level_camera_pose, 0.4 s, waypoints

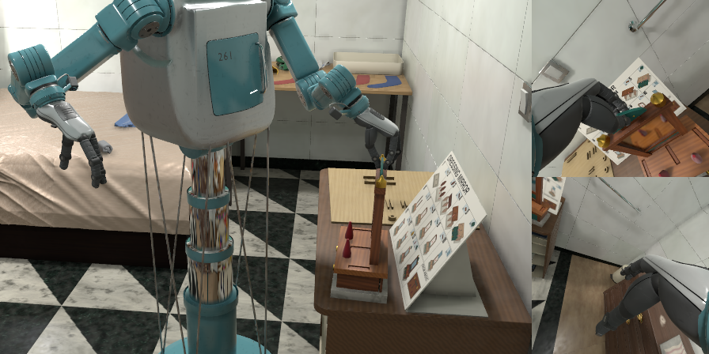R -353 437 1097, 0 100 1, 77 1 -64, 96, tips 15 -12 123, 21 106 124, 4 106 125. L 288 513 1367, 8 100 -3, -98 8 17, 0, tips 15 -38 124, 24 -52 125, 5 -53 125. Base. Camera 832, 1 38 93, 100 -1 0
R412609524500600501577501436096t500500500i500500500m500500500 L572628592508600497402508517000t500500500i500500500m500500500 B500500500

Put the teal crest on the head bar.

L572633592506600496401507516000t506465481i494522488m500517490
